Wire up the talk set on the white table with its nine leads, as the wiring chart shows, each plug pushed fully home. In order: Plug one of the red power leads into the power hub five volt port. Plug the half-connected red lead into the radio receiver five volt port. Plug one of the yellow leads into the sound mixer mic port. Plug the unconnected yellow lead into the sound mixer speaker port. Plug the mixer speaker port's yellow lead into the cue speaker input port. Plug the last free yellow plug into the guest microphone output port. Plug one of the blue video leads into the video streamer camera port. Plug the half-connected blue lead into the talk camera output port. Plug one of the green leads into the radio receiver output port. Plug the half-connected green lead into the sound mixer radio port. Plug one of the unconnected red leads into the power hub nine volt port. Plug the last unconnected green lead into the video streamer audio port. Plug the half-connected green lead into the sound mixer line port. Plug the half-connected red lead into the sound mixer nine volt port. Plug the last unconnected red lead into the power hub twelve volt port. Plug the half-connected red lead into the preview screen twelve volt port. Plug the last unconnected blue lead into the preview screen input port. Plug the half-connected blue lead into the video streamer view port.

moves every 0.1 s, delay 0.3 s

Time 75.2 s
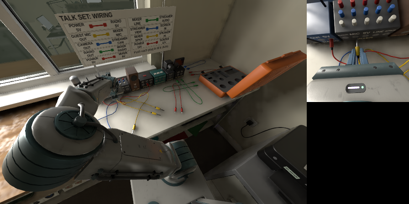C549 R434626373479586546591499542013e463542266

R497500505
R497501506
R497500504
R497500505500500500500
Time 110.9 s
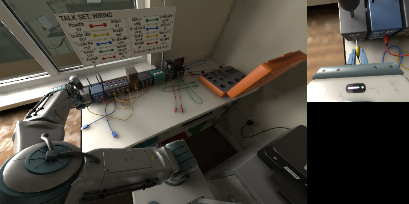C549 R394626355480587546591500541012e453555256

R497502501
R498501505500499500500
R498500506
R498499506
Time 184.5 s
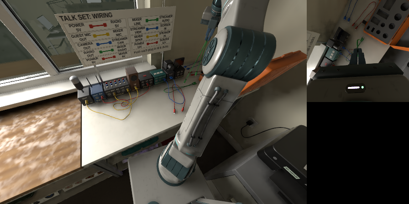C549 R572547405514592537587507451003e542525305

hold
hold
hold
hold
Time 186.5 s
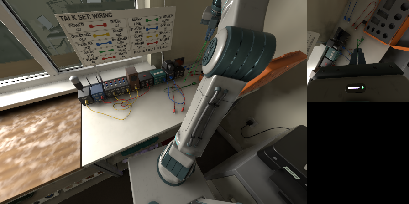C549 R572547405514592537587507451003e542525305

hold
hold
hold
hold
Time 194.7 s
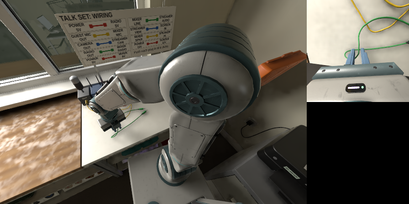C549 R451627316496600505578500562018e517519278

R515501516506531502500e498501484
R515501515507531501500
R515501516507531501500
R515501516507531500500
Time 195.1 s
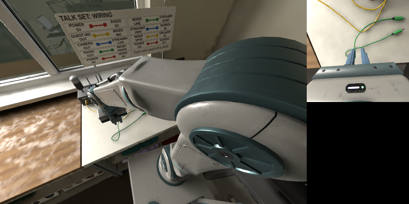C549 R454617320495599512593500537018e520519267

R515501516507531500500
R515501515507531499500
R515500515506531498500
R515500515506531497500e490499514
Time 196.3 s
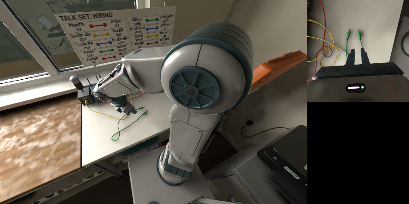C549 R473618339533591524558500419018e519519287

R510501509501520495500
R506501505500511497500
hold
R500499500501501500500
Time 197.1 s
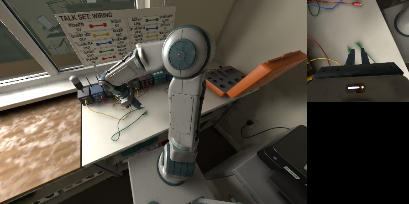C549 R480619347550586506511500401018e520525310

R499502507499494500500e503502507
R499504513500490501497e503503508
R498505518500487501500e503503508
R499511518499486500500
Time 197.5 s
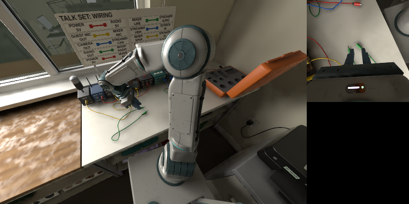C549 R480619347550586506512500401023e520525311

R498519516499487500500
R499525511500491500500
R500526505
R500523501
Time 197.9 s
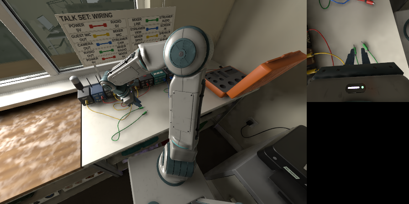C549 R480621354548587513527500404020e521527315

R500518499e498508514
R500511499
R500505500
hold
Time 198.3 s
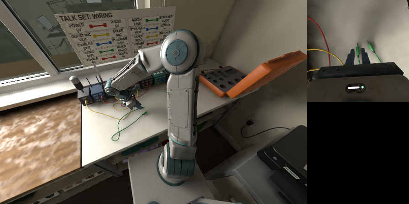C549 R479632357547587517535500406020e519530322

hold
R499500500500500500480
hold
hold
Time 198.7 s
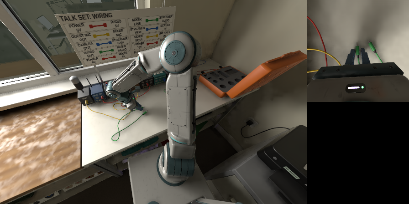C549 R479634356547587517535500406020e519532324

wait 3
R500497500
R500486500
R501471500
R501455501e508484469
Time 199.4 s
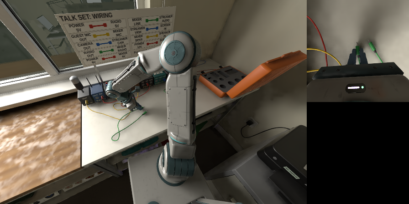C549 R479634356547586517535500406011e519532324

R501445501500500500500e508484463
R499440501e505485461
R495443501500496499500e500488465
R482452502500488499500e497493479
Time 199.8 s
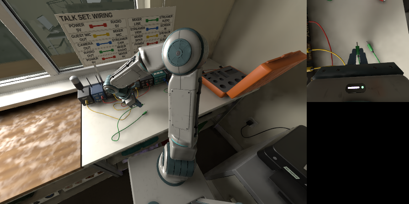C549 R479624356547587517535500406011e521527316

R469468503500480500500e496498496
R459490504500473500500e495504513
R455507504500470500500e493508523
R453516504500469500500e491510526
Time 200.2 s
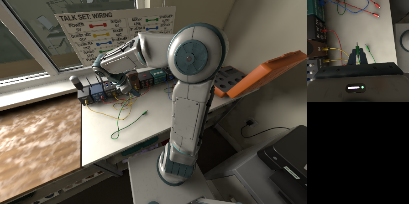C549 R476601357545587521542500409011e522522303

R453517503500469501500e490511526
R453517503500468501500e489512526
R452517503500468501500e489513525
R452517504500468501500e488514525
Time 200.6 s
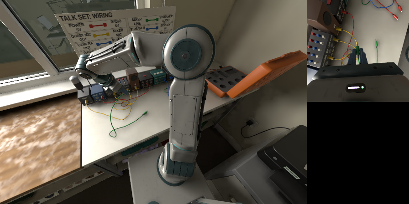C549 R459601358534587536574500432011e519525310

R453517504500469501500e488515525
R453517503500469501500e488516526
R453517503501469501500e488518526
R453517504501468501500
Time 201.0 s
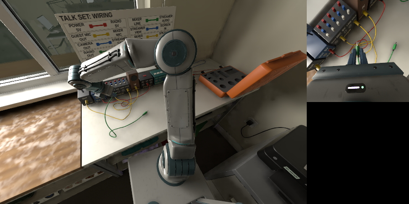C549 R439607360515587547596500471011e514530321

R455517504500470501500
R462519504500475501500
R472520504500482501500
R484521504500489501500e493517516
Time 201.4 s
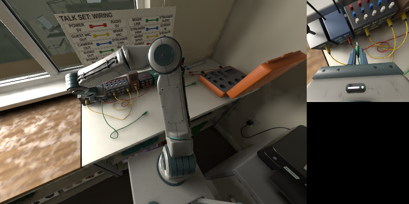C549 R420614361493587549599500514011e508538331

R492519504
R498512503
hold
R501499500500500500500
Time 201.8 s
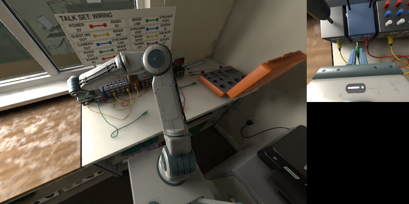C549 R408622363479587546591500541011e504545339

hold
hold
R500500503
R500500505500500499500
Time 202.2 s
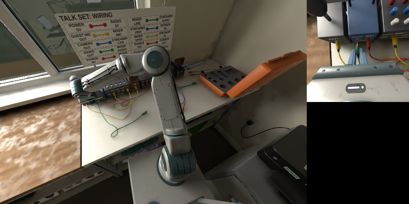C549 R407625363479587545591501542011e503547340

R500500506
R499500506
R498500506
R497500505
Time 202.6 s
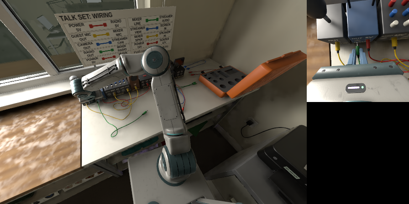C549 R407625365479587545591500542011e503547341

R497499505
R497500506
R496500507
R496500507
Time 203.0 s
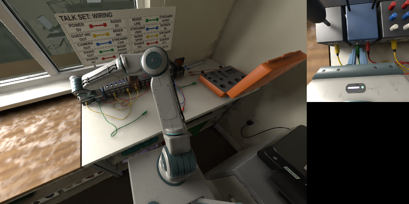C549 R407625367480587545591500541011e502548342

R496500508
R495500509
R497500506
R498500503
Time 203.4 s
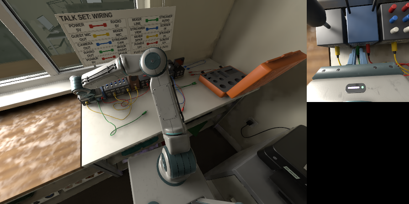C549 R406625369480587545591499541011e501549342

R499500501501500501500
hold
hold
hold
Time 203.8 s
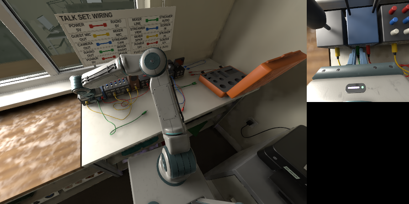C549 R405625369480587545591499541011e501549342

hold
hold
R500500500500500500500
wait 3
R500500500500500500514
R500500500500500500507
hold
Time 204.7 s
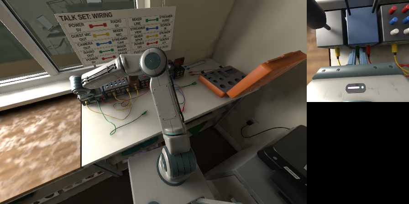C549 R406625369480587545591500541011e501549342

hold
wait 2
R501496499
R503486494501499501500
R510478488501502501500
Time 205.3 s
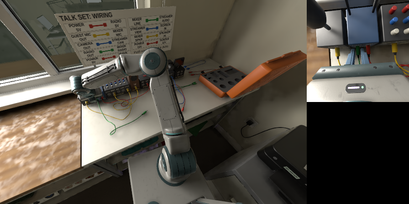C549 R406625369480587545591500541018e501549342

R524480485500508500500
R536487486500515500500e519478480
R544495489500519500500e520479479
R546499490500520500500e519480478
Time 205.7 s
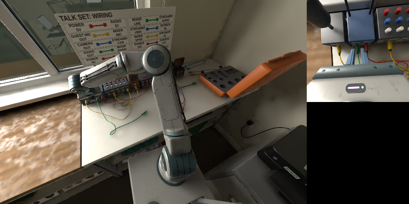C549 R408619366480587546592500539018e503546339

R546501490500520500500e517481477
R546502490499520500500
R546502490499520500500
R545502491500521499500
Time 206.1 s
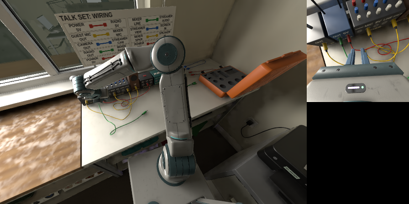C549 R426617361492586550599501515018e511537330

R545501491500521499500e513486474
R545501491500521500500e514487473
R546501491500520500500e513487470
R545501490500520500500e510487466
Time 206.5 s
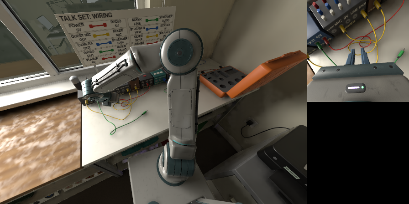C549 R444618357506586550599501486018e518529319

R545501490499520500500
R545501491499520500500
R543501491500520499500e505492467
R541501491500518499500e515498487
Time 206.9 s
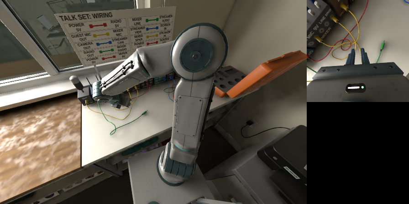C549 R463619353520586546591502459018e523524307

R535501493500515500500e522501502
R527500495500512500500
R514500497500507500500
hold
